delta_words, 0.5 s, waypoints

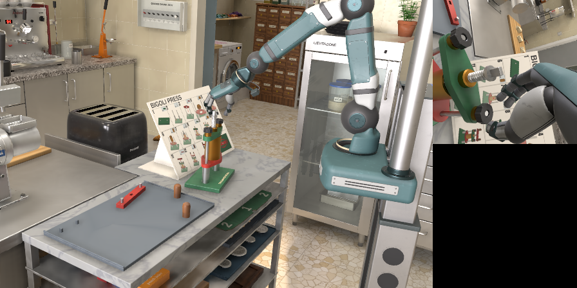R 34 426 1572, -2 92 40, -100 0 -6, 34, tips 16 23 124, 24 72 125, 7 72 125. Base. Camera 670, 2 33 94, 100 -6 0

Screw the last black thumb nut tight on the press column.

R right 1 down 32 tipaway 0 open 3t500498500i500501499m500501500 B500500500
